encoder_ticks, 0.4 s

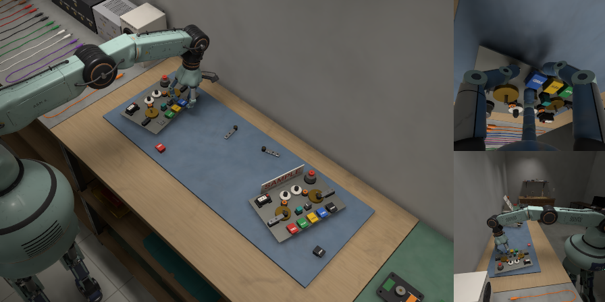R joints 98 79 28 6 86 162, -105 -662 895, 5 19 -98, -15 97 18, 42, tips 0 -25 145, 26 15 146, -27 15 147. Torso joints 310. Base. Camera -1044 128 2085, 43 -47 -77, -72 -69 2
3167,2946,2362,2120,3022,3886,42,0,-25,145,26,15,146,-27,15,147,310,0,0,2048

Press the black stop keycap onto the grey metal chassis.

3200,2856,2456,2112,3011,3859,41,0,-30,147,24,14,147,-24,14,147,310,0,0,2048
